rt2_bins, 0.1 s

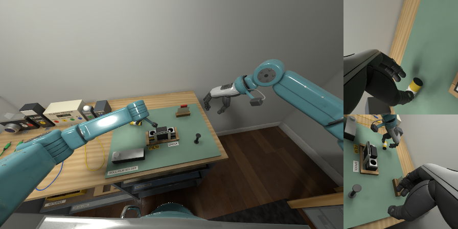R 500 -176 195, 0 0 -100, 50 87 0, 34, tips 15 22 124, 21 72 125, 4 71 125. L 543 199 63, 3 42 -91, -100 6 0, 34, tips 15 -22 124, 21 -71 126, 4 -71 125. Base. Head 2 48. Camera 135 2 557, 67 2 -74, 3 -100 0

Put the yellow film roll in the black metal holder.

0 128 128 128 128 128 128 164 128 128 128 128 128 128 128 128 128 128 129 121 128 128 128 165 128 128 128 128 128 128 128 128 128 128 128 128 128 128
